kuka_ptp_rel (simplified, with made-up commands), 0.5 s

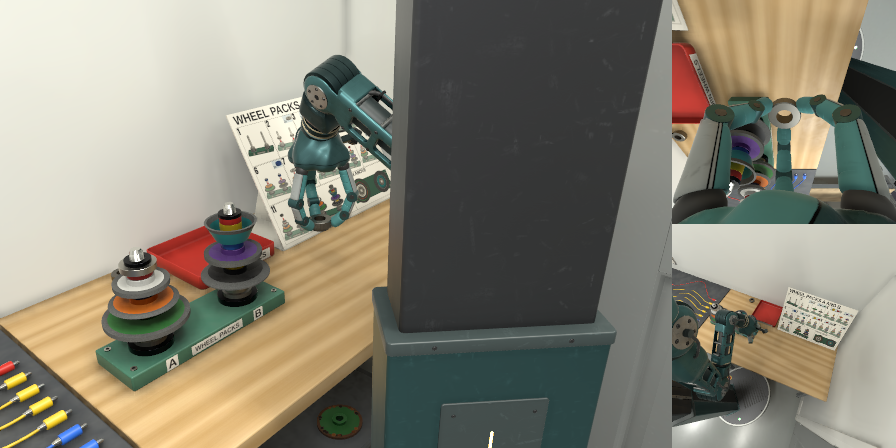R joints -57 -17 141 -25 -91 -147, 242 164 159, 0 0 -100, -96 -27 0, 34, tips 0 -24 152, 22 13 152, -23 13 152. Torso joints 826. Base. Camera -628 197 541, 91 -6 -41, -7 -100 -1

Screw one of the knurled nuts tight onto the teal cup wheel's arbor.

PTP_REL {A1 -2.54, A2 16.91, A3 0.69, A4 9.11, A5 -12.44, A6 -17.23}
GRIP(18.9)
SET_index({index_x -0.3, index_y 1.3, index_z 0.1})
SET_middle({middle_x 0.9, middle_y 0.5, middle_z -0.6})
